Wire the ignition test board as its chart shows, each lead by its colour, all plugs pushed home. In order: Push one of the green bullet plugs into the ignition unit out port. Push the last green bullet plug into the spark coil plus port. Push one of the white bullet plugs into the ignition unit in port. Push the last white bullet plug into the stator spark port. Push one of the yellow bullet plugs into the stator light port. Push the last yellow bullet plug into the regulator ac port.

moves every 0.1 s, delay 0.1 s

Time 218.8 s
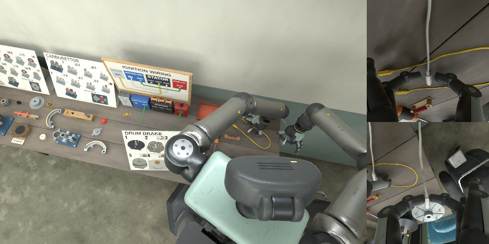C567 R639770333495599485583495444006t500486628i523589640m500509630r477578645e652664279 L605800360483599500546508411024t500521629i523397629m500480630r477398629e556685347

L497499499
hold
R499499499
hold
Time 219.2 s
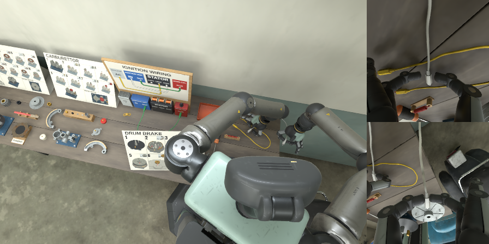C567 R639770333495599485583495444006t500486628i523589640m500509630r477578645e652665279 L605800360483599500546508411023t500521629i523397629m500480630r477398629e556685347

hold
L495499499499498500500
L493501498498496499500
L494505499
L496507499500499500500
L498505499
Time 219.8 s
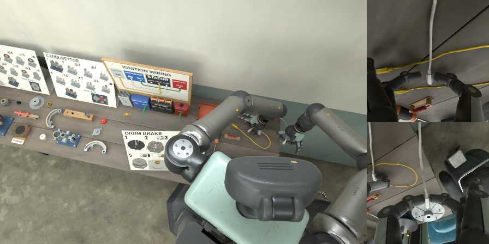C567 R639770332495599485583495444006t500486628i523589640m500509630r477578645e652664279 L603800360484599498549506413023t500521629i523397629m500480630r477398629e554686349

hold
hold
hold
Lt500502502
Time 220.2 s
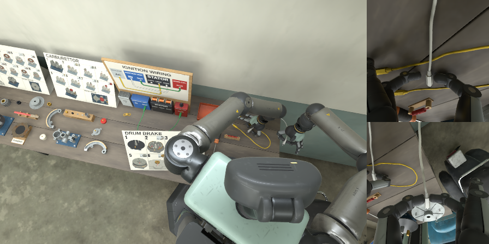C567 R639770332495599485583495444006t500486628i523589640m500509630r477578645e652665279 L603802359484599498549506413022t500520627i523397629m500480630r477398629e554686348

Lt500502503
hold
Lt500502503
Lt500501502m500501500
L499502499t500497501m500505500
L500503498
Lt500497501m500505500
Lm500505501
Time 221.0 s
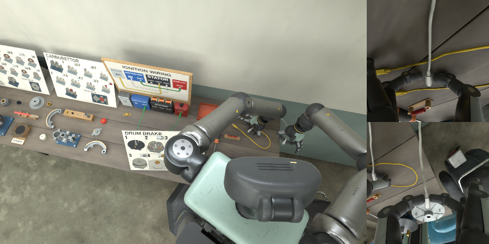C567 R639770332495599485583495444006t500486628i523589640m500509630r477578645e652665279 L604802359484599498549506413017t500518627i523397629m500484630r477398629e555687348

Lt500498502
Lm500504501
Lt500497501m500505500
Lt500501500i500501501m500503498
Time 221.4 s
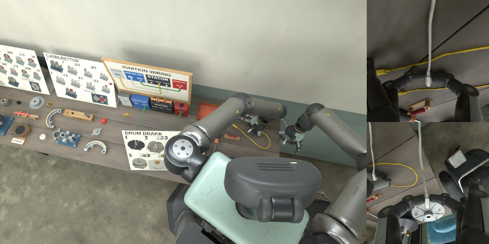C567 R639770332495599485583495444006t500486628i523589640m500509630r477578645e652665279 L604801359484599498549506413011t500516628i523397629m500488631r477398629e555687348

Lt500497498i500504504m500508495r500505504
Lt500493496i500506505m500513491r500506505
Li500506505m500513492r500506505
Lt500492497i500506505m500513493r500506505
